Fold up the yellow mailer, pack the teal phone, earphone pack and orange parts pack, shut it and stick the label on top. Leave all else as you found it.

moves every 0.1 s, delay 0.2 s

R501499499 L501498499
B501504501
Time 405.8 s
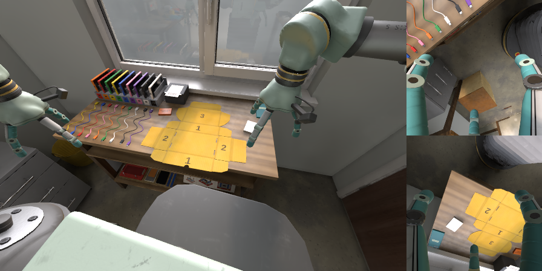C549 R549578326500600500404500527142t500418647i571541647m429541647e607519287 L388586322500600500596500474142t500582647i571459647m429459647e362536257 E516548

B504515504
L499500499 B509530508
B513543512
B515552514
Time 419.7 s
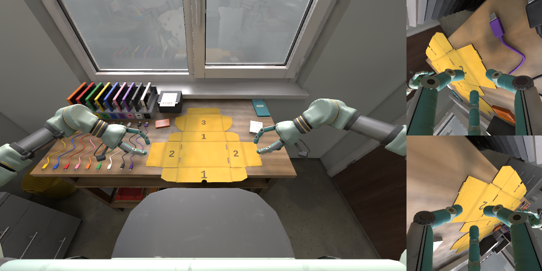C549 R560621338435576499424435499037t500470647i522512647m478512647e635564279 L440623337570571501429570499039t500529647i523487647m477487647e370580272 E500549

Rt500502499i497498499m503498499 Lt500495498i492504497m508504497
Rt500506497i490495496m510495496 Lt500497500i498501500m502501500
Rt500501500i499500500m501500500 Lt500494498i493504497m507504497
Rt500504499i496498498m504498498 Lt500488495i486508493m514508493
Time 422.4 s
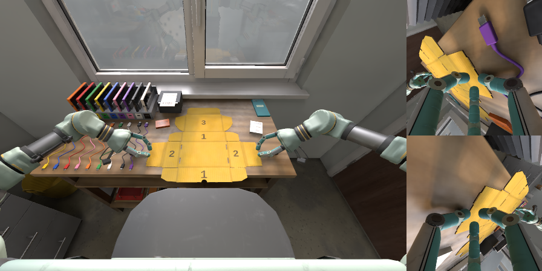C549 R563630338430572499428430499018t500483646i515509647m485509647e635569278 L441630337569572501428569499019t500517646i515491647m485491647e371583273 E500549

R491496499 L509497499
R495495499 L505495499
R496493499 L504493499
R496491499t500501500 L504491499
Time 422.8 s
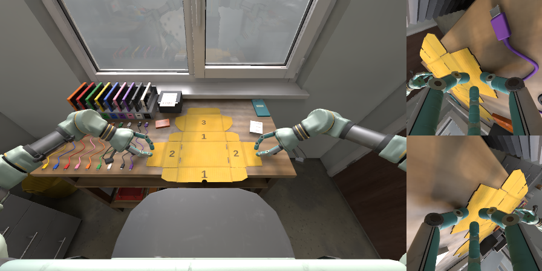C549 R561629338431572499428431499021t500479647i515509647m485509647e634569279 L444629337569573501427569499021t500521647i515491647m485491647e372583274 E500549

R495486499t500503499 L505487499t500498499
R494482499 L507483499t500495499
R490479499t500506498 L511480498t500493498
R485479499t500508498 L515479499t500491498
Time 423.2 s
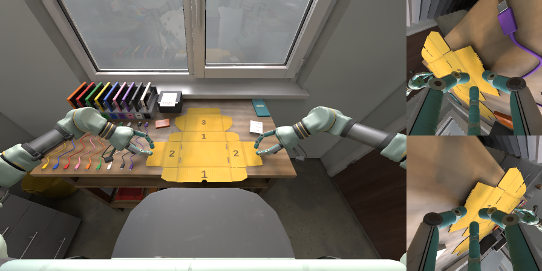C549 R560626338431572499428431499023t500476649i515509647m485509647e634568278 L445626337569573501427569499024t500525649i515491647m485491647e372582274 E500549

R479481499t500509497 L520480499t500489497
R474483499t500511497e494494512 L526483499t500488496
R466488499t500511496 L534488499t500487496
R464493499t500506499 L537493499t500493498
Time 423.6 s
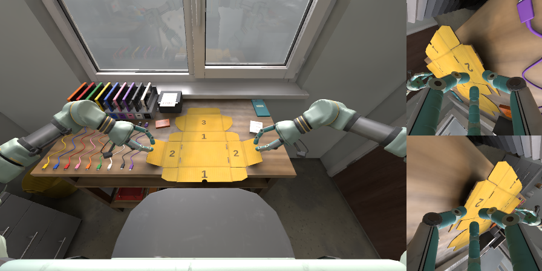C549 R557619339432573500427432500021t500479647i515509647m485509647e634565280 L447619338568574501426568499022t500522648i515491647m485491647e372580276 E500549

R480494499t500498501 L520494499t500501501
R502493498t500494504 L498494498t500506503
R524494497t500492504 L476494497t500508504
R533495492t500493503 L467495492t500507503
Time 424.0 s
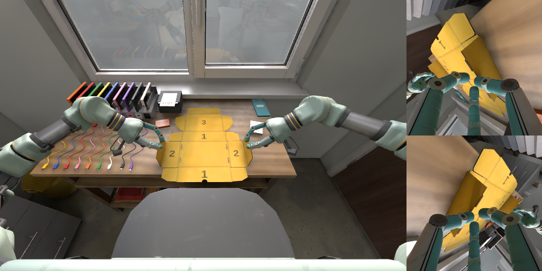C549 R548616338431572499428431499013t500490643i515509647m485509647e632564284 L457616337569573500427569499014t500509643i515491647m485491647e375581280 E500549

R522493477 L477492477
R504490460 L496490460
R488494453 L512494453t500501500
R482502456 L518502455
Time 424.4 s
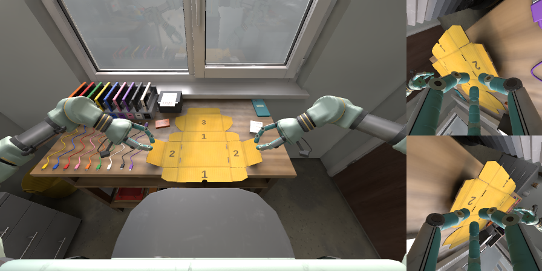C549 R557614334430572499428430499019t500482647i515509647m485509647e636563277 L448614333569572501428569499019t500517646i515491647m485491647e371578274 E500549

R481511466 L519512466
R482517475500500500500 L519517476
R484519485 L516520486
R487520492 L513520492
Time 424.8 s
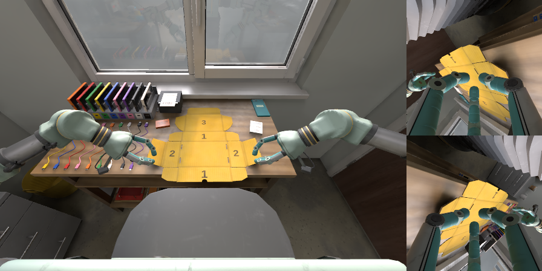C549 R551615321431572499428431499019t500482647i515509647m485509647e640562270 L454615320569572501428569499019t500518646i515491647m485491647e367577267 E500549

R490520497 L510520496
R492520498 L508519498
R495514499 L505514499
hold
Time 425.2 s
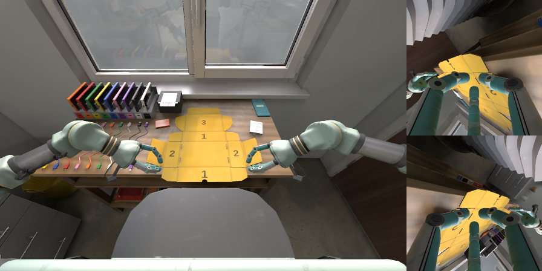C549 R547622318430572499428430499019t500482647i515509647m485509647e639565271 L459622317569572501428569499019t500518646i515491647m485491647e368581267 E500549

hold
R500499499
hold
R500500499 L500500499
R500505500 L501505499
R499510500 L503511499
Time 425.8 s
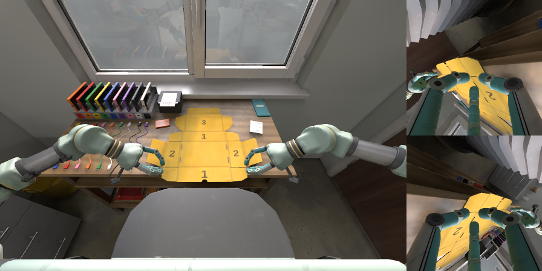C549 R546625318431572499428431499019t500482647i515509647m485509647e638567272 L459625317569572501428569499019t500518646i515491647m485491647e369584267 E500549

R497511499 L505511499
R494507499 L507507499
R491502499 L509501499
R489499499 L510499499
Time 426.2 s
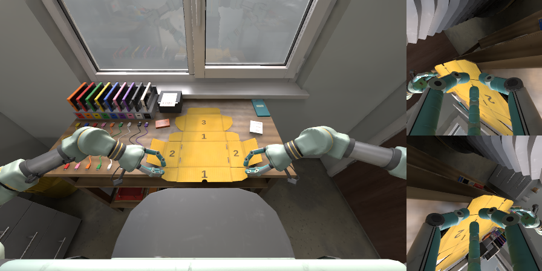C549 R546628318431572499428431499019t500482647i515509647m485509647e637568273 L460628317569572500428569499019t500518646i515491647m485491647e370585267 E500549

R492497499 L508497500
R494495499 L506495499
R494494499 L506494499t500498500
R494491499t500504499 L506491499
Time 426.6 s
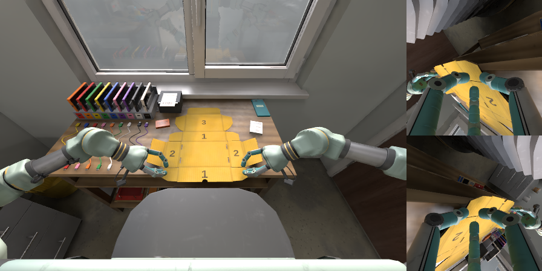C549 R543629318431572500428431499020t500480647i515509647m485509647e637569274 L462629317569573501427569499021t500520647i515491647m485491647e371586268 E500549

R493487499t500506498 L507487499t500495499
R491483498t500508497 L508483499t500492498
R488480498t500510497 L512481498t500490497
R483480498t500511496e496493511 L516480498t500488496
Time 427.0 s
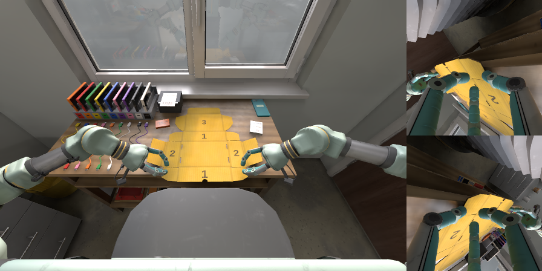C549 R543626318431573499427431500023t500476649i515509647m485509647e636568274 L463626317568573501427568499024t500524649i515491647m485491647e371586269 E500549

R478482498t500512496 L522482498t500487496
R473485498t500512496 L527484499t500487496
R471490498t500506499 L530490499t500493498
R473492498t500498502 L528493499t500502502
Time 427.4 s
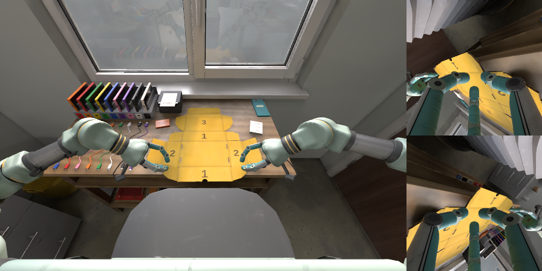C549 R540619318432573500427432499018t500484645i515509647m485509647e636565277 L466619317568574501426568499019t500517646i515491647m485491647e372584273 E500549

R473495498t500493504 L527496498t500507504
R473499498t500491505 L526500498t500509505
R474505498t500489505 L525505498t500511505
R476509498t500488506 L524509499t500513505
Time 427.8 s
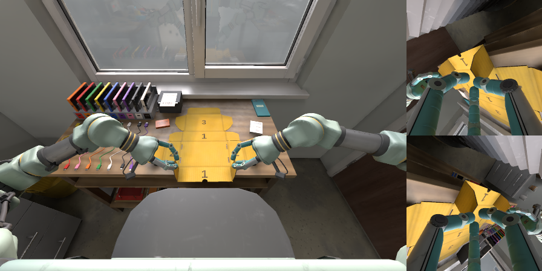C549 R531616318431572500428431499012t500492642i515509647m485509647e632566283 L475616317569573501427569499012t500507642i515491647m485491647e377587279 E500549

R478512498t500486506 L523512499t500515506
R479513498t500483507 L521513499t500517507
R481512499t500491503 L519513499t500510503
R483514499 L516514498
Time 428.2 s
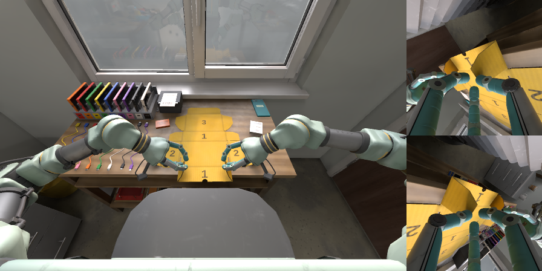C549 R522619317431572499428431499018t500484647i515509647m485509647e627569289 L484619317569572501428569499018t500516646i515491647m485491647e383591284 E500549

R487515499t500498500 L513515498t500503500
R490514499t500501499 L509513499t500500499
Rt500502499 L506508499t500498499
R498502499500500499500t500503499 L502502499t500497499
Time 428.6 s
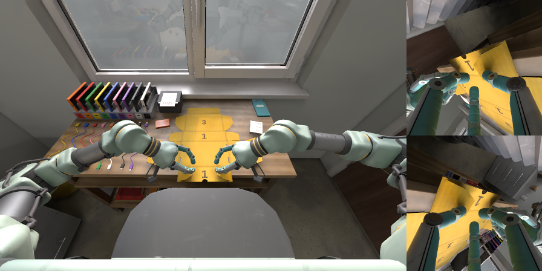C549 R516624317431572499428431499023t500475649i515509647m485509647e622573293 L490624317569572501428569499024t500525649i515491647m485491647e387595286 E500549

R499495499500500495500t500502499 L500495499501499505500t500497500
R499490499501500491500i502501500m498501500 L500490499501499510500i501499500m499499500
R500486498501500487500t500501499e487477520 L500486499501499514500t500498500e511476528
R502486498502501484500i502501500m498501500 L498486499501499516500t500500499i502499500m498499500
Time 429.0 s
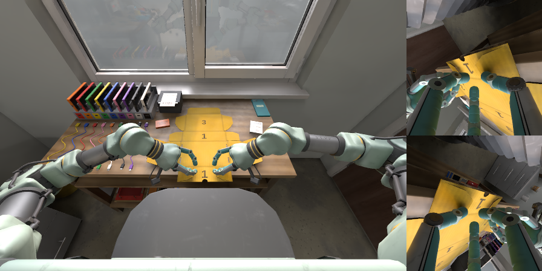C549 R515626317432573499427432499021t500479648i515509647m485509647e621574294 L491626317568573501427568499022t500521647i515491647m485491647e389596287 E500549

R504486499502501482500 L496486499502499517500
R508486499503502482500t500496500i504502500m496502500 L492486499502499518500t500503500i503498500m497498500
R521486500504502481500t500495500i503502500m497502500 L479486499504498519500t500504500i503498500m497498500
R533487500506503480500t500498500i502501500m498501500 L467487500505498520500t500502500i502499500m498499500
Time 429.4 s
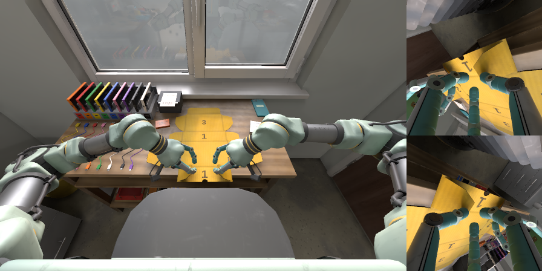C549 R516622317445584501416445499023t500480647i517510647m483510647e616566301 L490622317554584503416554499023t500520646i517490647m483490647e392588296 E500549

R532493500507503479500 L468493500507498521500
R521500500507502478500t500504500i498499500m502499500e482474516 L478500500507498522500
R510506500506501479500t500505498i492496497m508496497e470477523 L490506499506498521500t500494498i493504497m507504497
R504508501506501480500t500503500i497498500m503498500 L496508500506498519500t500497500i497502500m503502500
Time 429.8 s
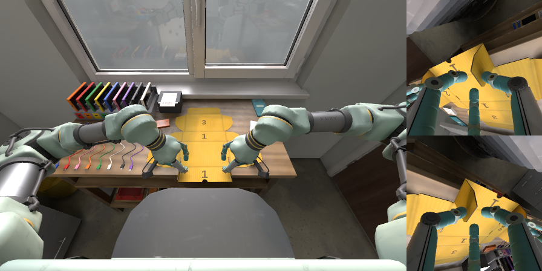C549 R525618318466594508406466499029t500477647i519511647m481511647e615556304 L481618317533594508406534499029t500523647i519489647m481489647e393577302 E500549

R501507499505501484500t500504500i496498500m504498500 L499507499504499516500t500496500i496502500m504502500
R498503498504501488500i498499501m502499501 L501503499504500512500t500498501i498501501m502501501
Ri499500500m501500500 L501500499502500507500t500496501i497502501
R499500498501500497500t500507497i490494495m510494495 Lt500496499i495503498m505503498
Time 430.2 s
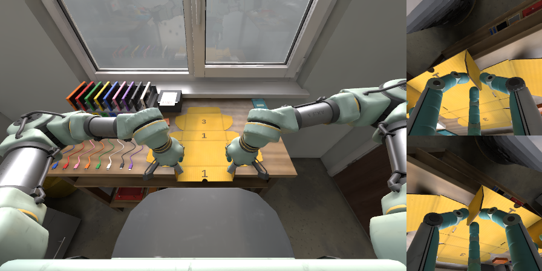C549 R529620318489598515401489498020t500481646i515509646m485509646e604547311 L477620317511598515401511499021t500519646i516491646m484491646e402569310 E500549

R500499499t500502500i499499500m501499500 Lt500488494i484509491m516509491
Rt500505498i493496497m507496497 Lt500497499i496502499m503502499
Rt500510495i488493493m512493493 Lt500492497i491505496m508505496
Rt500519489i477487483m523487483 L500500499t500485492i485509489m515509489
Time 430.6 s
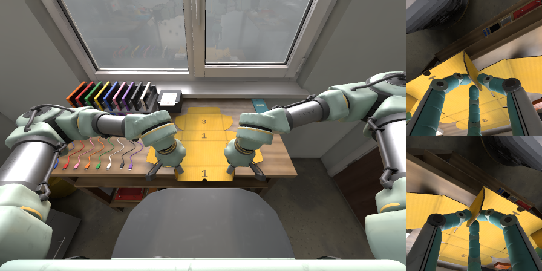C549 R529620318495598517400495499007t500487645i509505644m491505644e599546314 L477620317505598517400505499008t500513645i510494644m490494644e405567312 E500549

Rt500520488i478487482m522487482 Lt500480488i478513482m522513482
Ri479487483m521487483
Rt500518489 Lt500481489i479513483
hold
